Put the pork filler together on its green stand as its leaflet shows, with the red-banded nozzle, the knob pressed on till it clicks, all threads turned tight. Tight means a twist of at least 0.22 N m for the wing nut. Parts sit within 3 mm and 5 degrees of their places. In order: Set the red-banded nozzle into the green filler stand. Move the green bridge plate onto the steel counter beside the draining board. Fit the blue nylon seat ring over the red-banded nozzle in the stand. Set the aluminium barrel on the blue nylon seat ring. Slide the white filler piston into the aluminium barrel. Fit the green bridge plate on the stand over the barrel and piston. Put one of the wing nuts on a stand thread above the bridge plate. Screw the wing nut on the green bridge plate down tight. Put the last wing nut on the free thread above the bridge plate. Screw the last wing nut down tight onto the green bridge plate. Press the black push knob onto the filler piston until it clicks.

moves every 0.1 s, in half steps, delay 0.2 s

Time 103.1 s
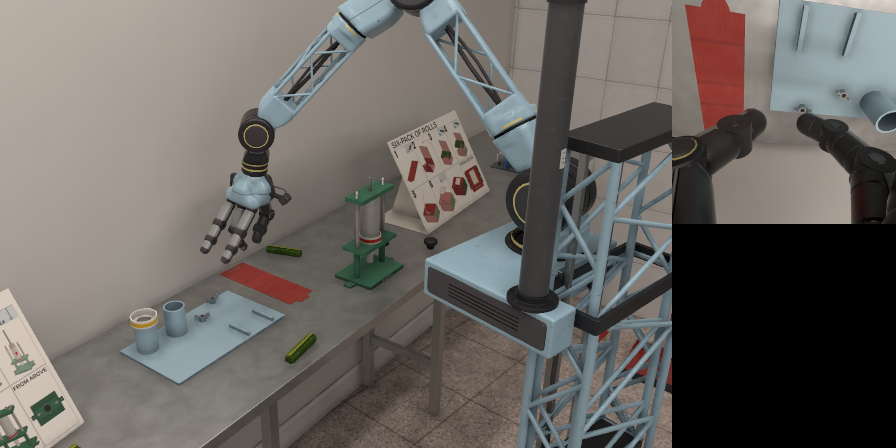C525 R444694643489599504451499413027t500472675i530620661m500522677r470622660e540546633

R445540471502440490500i500502498
R442544466502438492500
R436548463499438494500
R434552462499440494500i500503497
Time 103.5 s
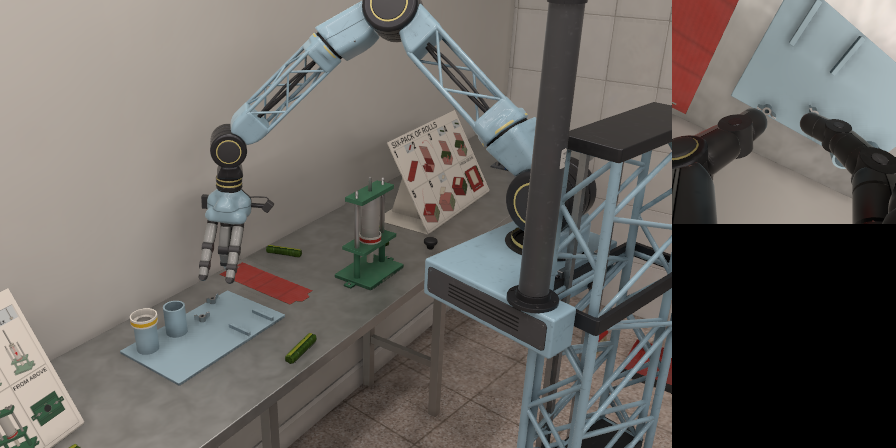C525 R433702636496600502495502400030t500472676i530623659m500525678r470624657e528559640

R436564465499448496500
R443572468500458500500
R462564478500474502500
R480546488500488502500
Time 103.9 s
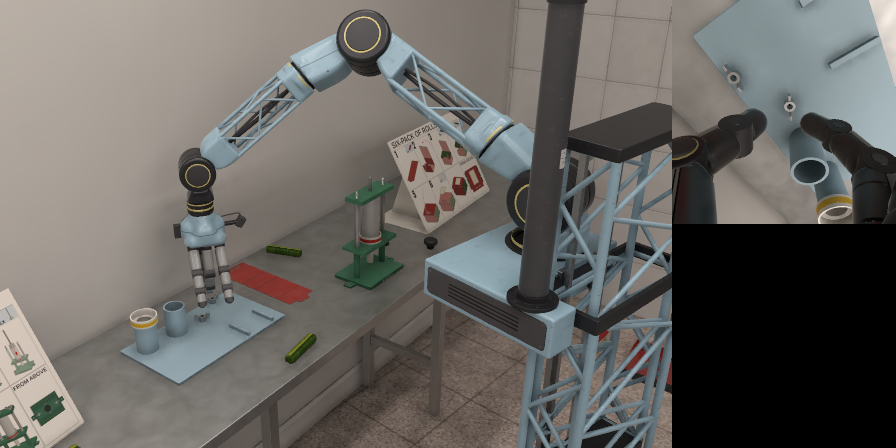C525 R419715628501600500536500407030t500472676i530622659m500525678r470625657e515577643

R495524497500496502500
hold
hold
R500498500
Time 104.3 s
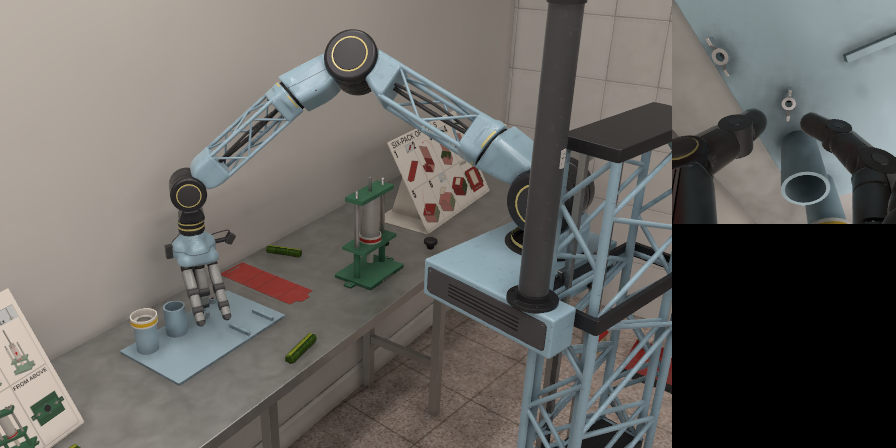C525 R415724626501600500545499411030t500472676i530622659m500525678r470625657e508587643

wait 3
R502502498
R505506497
R505510497
R505510497
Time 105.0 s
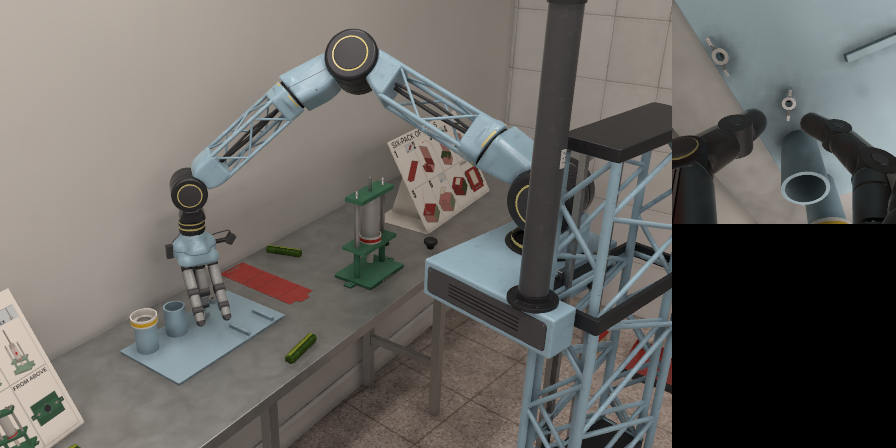C525 R415724626501600500545500411030t500472676i530622659m500525678r470625657e509587643

R507508497
R506508499
R502508500502500502500
R500510500
